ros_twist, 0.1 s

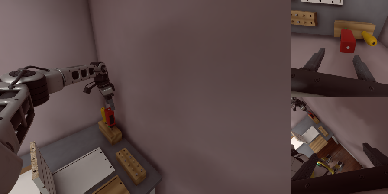R 262 -172 1538, 43 37 -83, 65 -76 0, 110. L 529 523 1024, 15 -5 -99, 44 90 2, 70. Base. Head 31 27. Camera 118 48 1370, 77 46 -45, 52 -86 0

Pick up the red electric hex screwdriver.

right_twist: {linear: {x: 0.000, y: 0.000, z: 0.000}, angular: {x: 0.00, y: 0.00, z: 0.00}}
right_gripper: {position: 0.110}
left_twist: {linear: {x: 0.020, y: 0.042, z: -0.027}, angular: {x: -0.04, y: -0.04, z: 0.37}}
left_gripper: {position: 0.070}
cmd_vel: {linear: {x: 0.000, y: 0.000}, angular: {z: 0.00}}
head: {pan: 0.00, tilt: 0.00}
